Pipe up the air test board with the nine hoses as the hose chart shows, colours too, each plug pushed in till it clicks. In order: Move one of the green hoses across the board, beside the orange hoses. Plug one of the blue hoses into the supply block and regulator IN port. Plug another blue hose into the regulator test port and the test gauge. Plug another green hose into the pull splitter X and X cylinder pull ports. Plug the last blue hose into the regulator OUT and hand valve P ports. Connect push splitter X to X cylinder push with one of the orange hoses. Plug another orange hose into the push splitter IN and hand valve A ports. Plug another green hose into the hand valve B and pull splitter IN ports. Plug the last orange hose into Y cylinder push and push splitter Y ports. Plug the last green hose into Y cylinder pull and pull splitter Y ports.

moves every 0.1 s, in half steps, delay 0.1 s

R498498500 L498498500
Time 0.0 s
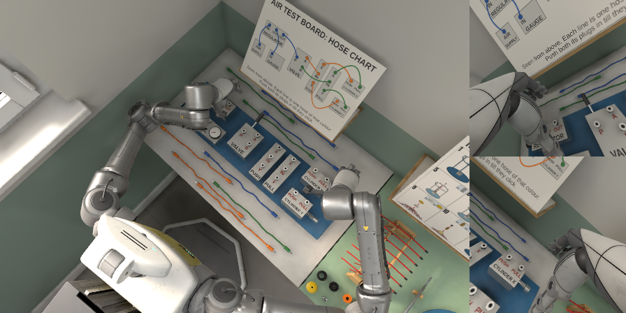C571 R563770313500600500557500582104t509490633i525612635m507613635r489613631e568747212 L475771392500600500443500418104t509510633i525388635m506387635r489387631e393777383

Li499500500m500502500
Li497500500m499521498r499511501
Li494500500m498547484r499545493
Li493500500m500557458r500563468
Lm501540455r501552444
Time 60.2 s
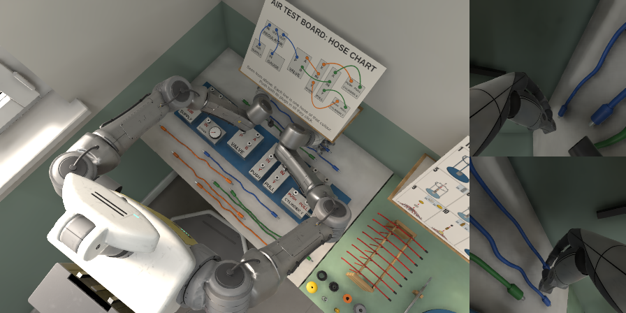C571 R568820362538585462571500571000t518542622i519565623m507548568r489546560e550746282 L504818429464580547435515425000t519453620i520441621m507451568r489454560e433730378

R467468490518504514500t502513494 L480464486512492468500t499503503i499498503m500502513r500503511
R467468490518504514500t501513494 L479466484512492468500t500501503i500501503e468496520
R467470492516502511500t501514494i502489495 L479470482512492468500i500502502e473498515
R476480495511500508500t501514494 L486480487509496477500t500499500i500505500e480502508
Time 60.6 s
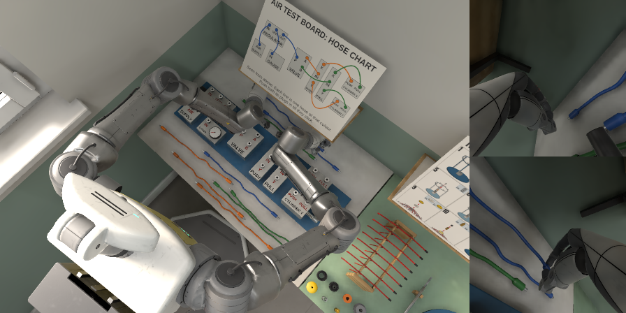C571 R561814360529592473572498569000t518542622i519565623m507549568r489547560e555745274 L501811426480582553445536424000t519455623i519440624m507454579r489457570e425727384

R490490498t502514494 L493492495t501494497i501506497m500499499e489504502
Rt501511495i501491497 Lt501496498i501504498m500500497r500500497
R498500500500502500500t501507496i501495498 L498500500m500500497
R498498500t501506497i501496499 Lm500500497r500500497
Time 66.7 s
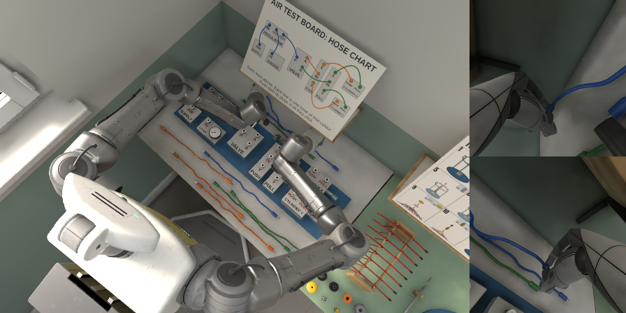C571 R551809362510599494566498575000t518542622i519566624m507549568r489547560e560746264 L500813430468579553437524426000t518458622i519434623m507451568r489453560e428726383

R465486512521490520500t503508497i501494498 L474472485514490472500t501487495i502513494
R465488514521490520500t503509496i501492497e502504480 L475472483514490472500t501487495
R464488515519490520500t503511495i502491496 L475476483514490472500t501487495
R464486515519488520500t503512495i502490496 L474476485514488470500t501487494
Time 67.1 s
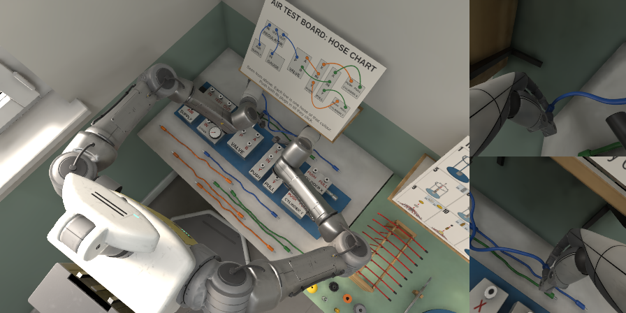C571 R543806366495600507561497579000t518542622i518565624m507549568r489547560e560747258 L496807427481579559450543425000t518457622i518434623m507451568r489453560e422725387

R464486515519488520500t503513494i502489495 L473480482512490470500t501487494
R464486515519488518500t503513494 L471482480512490470500t501487494
R462488515519488518500i502488495 L471482480510490469500t501487495
R462488517519490520500t503512495i501490496 L471484480510490469500t501487495e480518500
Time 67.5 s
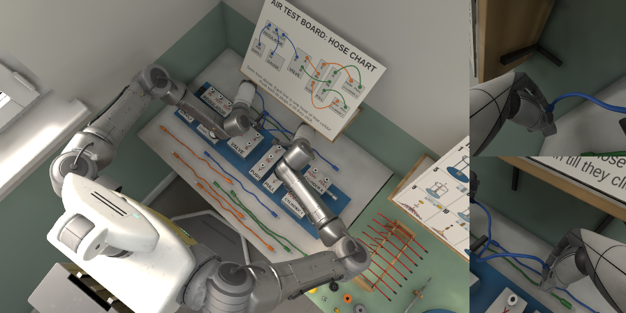C571 R535804370481596519554495584000t518542622i519565624m507549568r489547560e560749255 L491803424494576564466559427000t518457622i518434623m507451568r489453560e415728388

R464486517519490520500t503513494i501489495 L471486482510492469500t501487495
R464486519519488520500t503512495i501490496 L473490481508492469500t501487494
R464486519517488520500t503513494i502489495 L471494480506490469500t501487494
R461484521517488520500t503514494i502488495 L469494480506490469500t501487494
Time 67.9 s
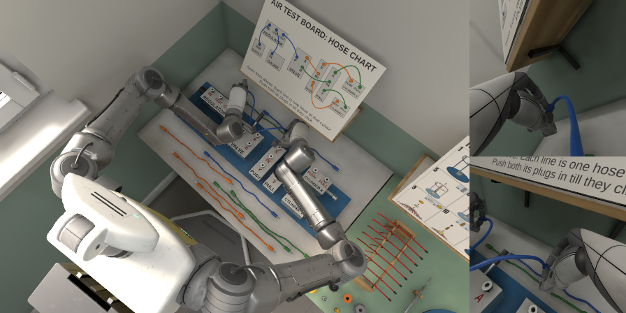C571 R527801374466590528548491587000t518542622i518565624m507549568r489547560e558752253 L486800420506573568485568429000t518457622i518434623m507451568r489453560e409732389

R459484521515488519500t503512495i502490496 L470496478506490469500t501487494
R459484523515486519500t503511496i501491497e497502516 L468498477504490468500t501487494
R461484525513488519500t503509496i501493497e496500520 L468500477502488468500t501487494
R459484525513488517500t503508497i501494498e493502523 L468504477502488470500t501487495e465550481
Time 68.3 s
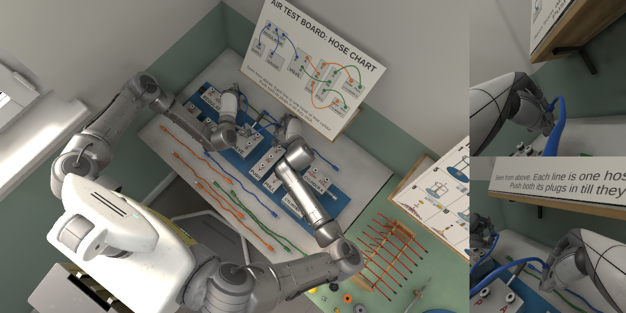C571 R519798379451581533541488590000t518543622i518566624m507549568r489547560e557754254 L480799416518568571506571430000t518457622i518434623m507451568r489453560e403738387

R456486526511488516500t503506497i501495498 L467504479500488469500t501487495e456560473
R454486528509488516500t503507497i501494498 L463506479498486469500t501487494e453562470
R455486532507490516500t503506497i501495498 L465504481498486469500t501487494e457558469
R453488532505490515500t503506497 L465506481497486471500t501487494e458556465
